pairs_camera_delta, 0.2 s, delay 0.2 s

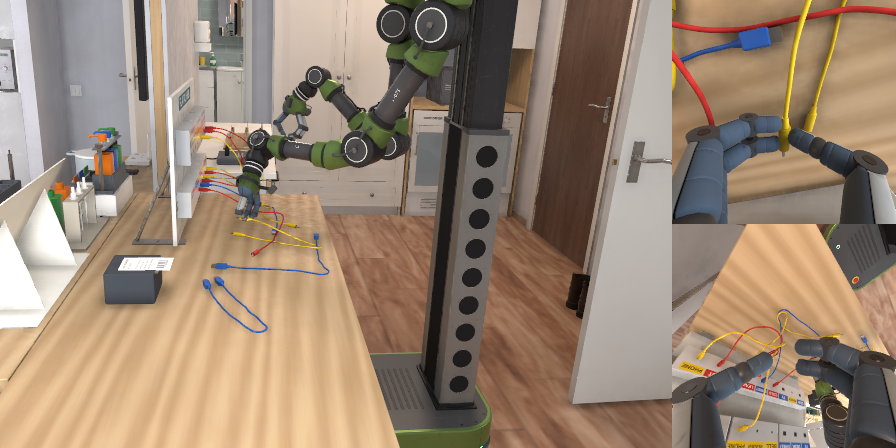R -170 -299 2138, -23 97 2, 84 20 -51, 21, tips 0 -20 129, 12 19 130, -12 18 130. L -274 -11 1871, -14 93 34, -30 28 -91, 6, tips 0 12 128, 12 -10 130, -12 -10 130. Base. Camera 1429, 5 -95 -31

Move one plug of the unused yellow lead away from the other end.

R: position x=+0 y=+0 z=+0 grip=-1 thumb thumb_x=+0 thumb_y=+0 thumb_z=+0 index index_x=+0 index_y=+0 index_z=+0 middle middle_x=+0 middle_y=+0 middle_z=+0 | L: position x=+17 y=-32 z=-3 rotation rx=-0.3 ry=+4.7 rz=+1.4 grip=-6 thumb thumb_x=+0 thumb_y=-6 thumb_z=-3 index index_x=+0 index_y=+6 index_z=-3 middle middle_x=+0 middle_y=+4 middle_z=-2 | base forward=+0 left=+0 turn_left=+0.0
